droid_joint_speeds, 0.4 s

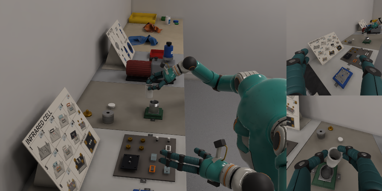R joints 24 65 30 134 49 -80 111, 518 -404 171, 83 -4 -55, 9 -97 21, 28, tips 0 -24 145, 12 16 145, -12 27 147. L joints 33 57 53 113 -69 80 -131, 460 369 313, 64 -75 -16, -75 -59 -29, 126, tips 0 75 145, 12 -74 147, -12 -74 147. Torso joints 366. Base. Camera 604 1105 869, -3 -89 -45, -100 2 3

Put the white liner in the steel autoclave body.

[-0.18, -0.11, 0.14, 0.23, 0.00, -0.07, 0.02, 0.90, 0.000, 0.000, 0.000, 0.000, 0.000, 0.000, 0.000, 0.000, 0.000, 0.00, 0.00, 0.00, 0.00, 0.00, 0.00, 0.00, 0.00, 0.000, 0.000, 0.000, 0.000, 0.000, 0.000, 0.000, 0.000, 0.000, 0.000, 0.000, 0.000, 0.000]
